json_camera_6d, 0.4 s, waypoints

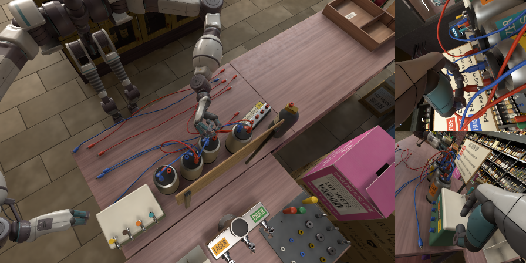R -445 332 840, 19 36 91, 96 -24 -11, 10, tips 24 36 133, 26 80 135, 8 54 93. L 90 10 985, 70 70 -14, 66 -56 51, 0, tips 26 -47 133, 33 -63 136, 9 -56 79. Base. Camera 1184, 4 -40 -91
{"right": {"position": [-0.445, 0.332, 0.840], "rotation": [-0.185, -0.902, 0.389, 0.964, -0.244, -0.107], "gripper": 0.010, "thumb": [0.024, 0.036, 0.133], "index": [0.026, 0.080, 0.135], "middle": [0.008, 0.054, 0.093]}, "left": {"position": [0.090, 0.010, 0.985], "rotation": [-0.276, 0.448, 0.850, 0.659, -0.556, 0.507], "gripper": 0.000, "thumb": [0.026, -0.047, 0.133], "index": [0.033, -0.063, 0.136], "middle": [0.009, -0.056, 0.079]}, "base": [0.000, 0.000, 0.000]}

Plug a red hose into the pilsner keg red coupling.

{"right": {"position": [-0.445, 0.332, 0.840], "rotation": [-0.185, -0.902, 0.389, 0.964, -0.244, -0.107], "gripper": 0.011, "thumb": [0.024, 0.037, 0.133], "index": [0.026, 0.081, 0.135], "middle": [0.008, 0.054, 0.093]}, "left": {"position": [0.088, 0.014, 0.992], "rotation": [-0.277, 0.446, 0.851, 0.660, -0.555, 0.506], "gripper": 0.000, "thumb": [0.025, -0.056, 0.129], "index": [0.030, -0.055, 0.130], "middle": [0.009, -0.056, 0.078]}, "base": [0.000, 0.000, 0.000]}
